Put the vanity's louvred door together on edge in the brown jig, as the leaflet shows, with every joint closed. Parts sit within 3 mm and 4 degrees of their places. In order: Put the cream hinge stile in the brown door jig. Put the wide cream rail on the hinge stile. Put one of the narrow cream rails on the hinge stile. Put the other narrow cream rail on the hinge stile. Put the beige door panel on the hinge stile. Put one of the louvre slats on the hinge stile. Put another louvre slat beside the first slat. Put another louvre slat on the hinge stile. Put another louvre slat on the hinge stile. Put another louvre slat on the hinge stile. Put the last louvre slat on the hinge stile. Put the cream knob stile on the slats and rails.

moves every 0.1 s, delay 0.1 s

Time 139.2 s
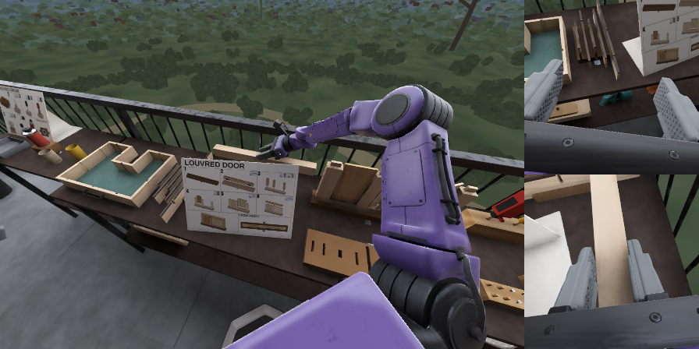C546 R500623395422558523529500596034e568541322 L369578294543549576581515444094e377579180

R504436498
R504436498
R504437498
R503447499
R502458499e496483485
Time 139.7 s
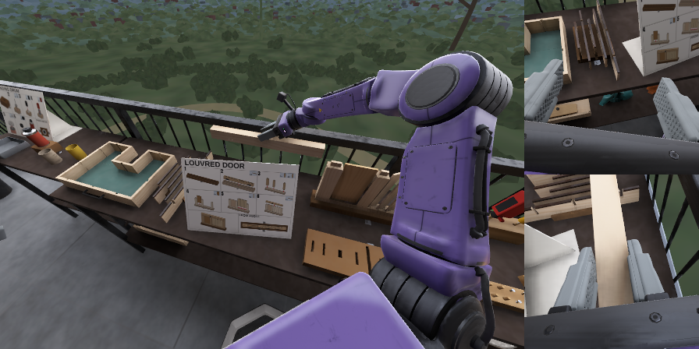C546 R501598394422558523528500596034e569527312 L369578294543549576581515444094e377579180

R501475500
hold
hold
R501498500
hold
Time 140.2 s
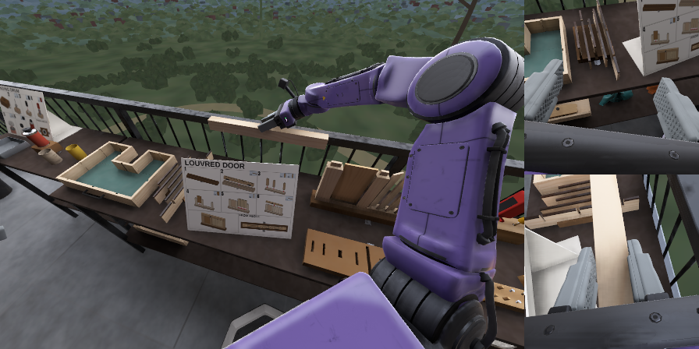C546 R502590394421558523528500596034e568523308 L369578294543549576581515444094e377579180

hold
hold
R500499499
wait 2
R500498499 B500500497
B500500489
B500500476
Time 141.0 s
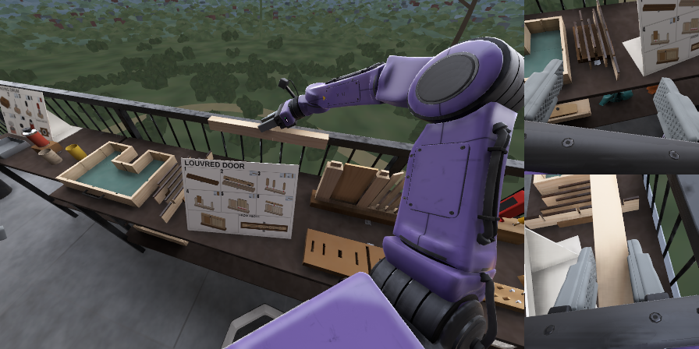C546 R502590394421558523528500596034e568523308 L369578294543549576581515444094e377579181

R502499499500501501500 L501500501 B500500462
B500500451
R504500500 L503499502 B500500441
R503499500 B500500433
B500500426
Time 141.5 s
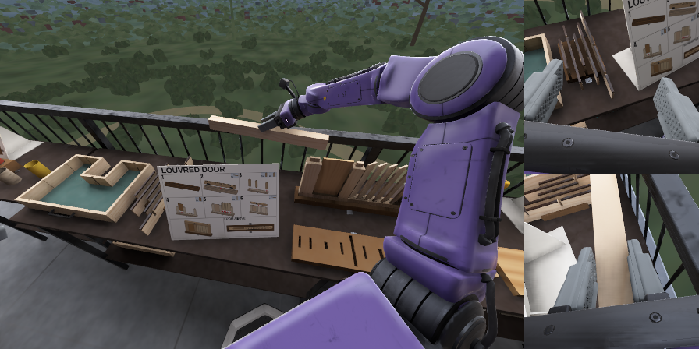C546 R502590394421557523529500596034e568523308 L369578295543549576581515444094e377579180

B500500423
L501500500 B500500421
R501499499 B500500421
B500500423
B500500428
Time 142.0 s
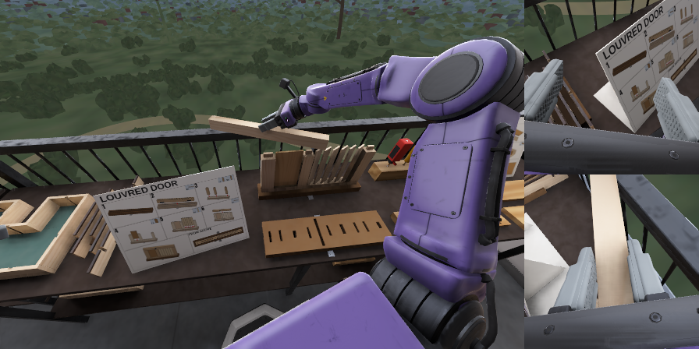C546 R502590394421557523529500596034e569523308 L370578295543549576581515444094e377579180

B500500435
B500500443
L499499498 B500500454
R499498499 B500500466
R498498499 B500500478
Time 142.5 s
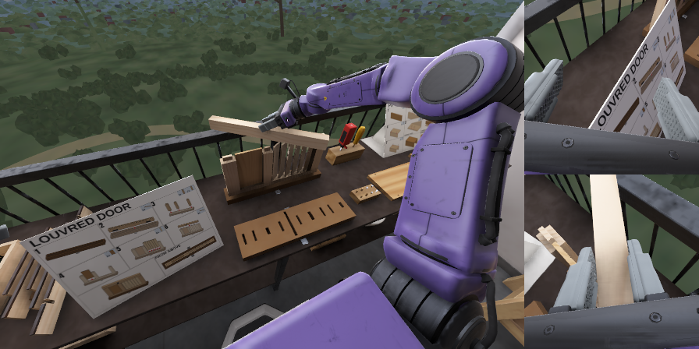C546 R502590394421557523529500596034e569523307 L370578295543549575581515444094e377579182

L498500497
R497499499
hold
hold
hold
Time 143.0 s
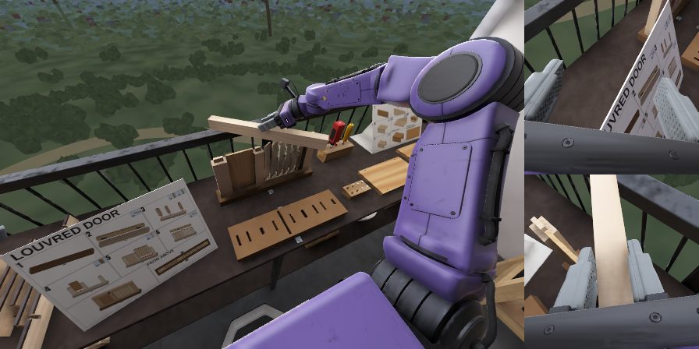C546 R502590394421557523529500596034e568523308 L369578294543549576581515444094e377579180

hold
R500499500500505500500
R498499501500510500500
R496498501500516500500
R495498501500519500500
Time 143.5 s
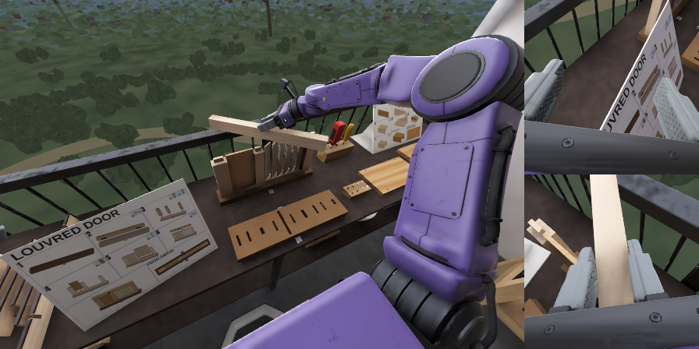C546 R501590394422557527533500594034e568522307 L369578294543549576581515444094e377579180

R496498501500521500500
R496499501500522500500
R497499502500523500500
R497499501500523500500
R497499501500523500500
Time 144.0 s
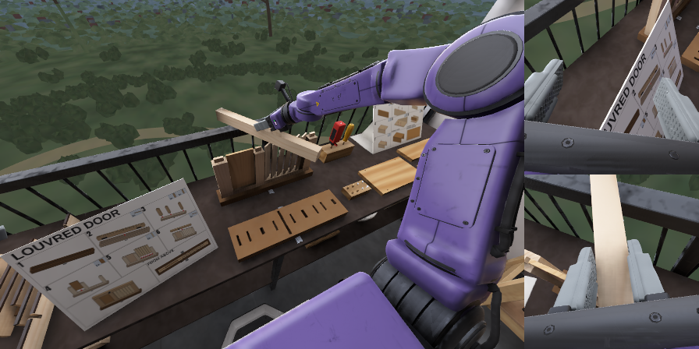C546 R499590395434557549560500580034e565517301 L369578294543549576581515444094e377579180

R497499500500523500500
R497500500500523500500
R498500500499523500500
R500500500499523500500
R501498501500522500500
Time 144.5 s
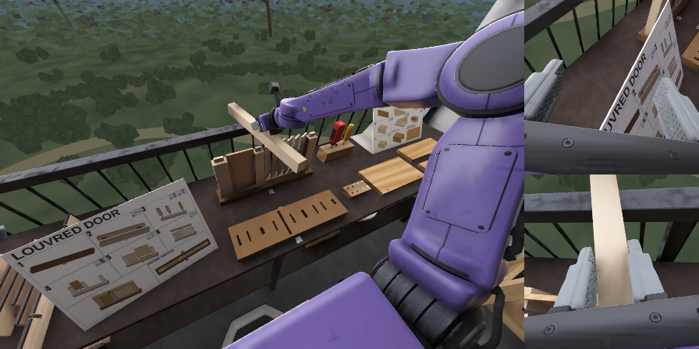C546 R498590396455558569584500554034e567516301 L369578295543549576581515444094e377579180

R502498500501522500500
R503498500501523500500
R504499501500523500500
R506499502500523501500
R506498502500523501500
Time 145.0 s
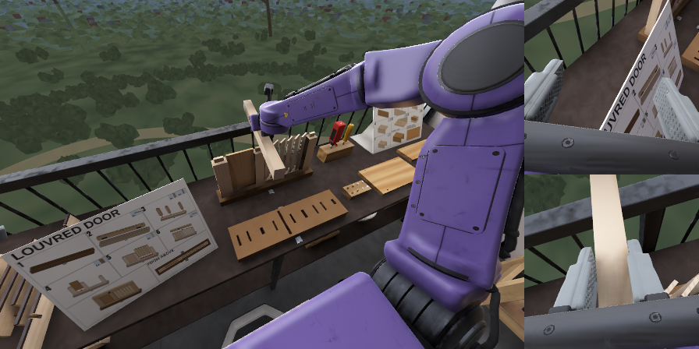C546 R499590397481558579597500523034e560515300 L369578295543549576581515444094e377579180

R507499501501523500500
R507498500501523500500
R507499500500523500500
R507498499500523500500
R507499499500523500500
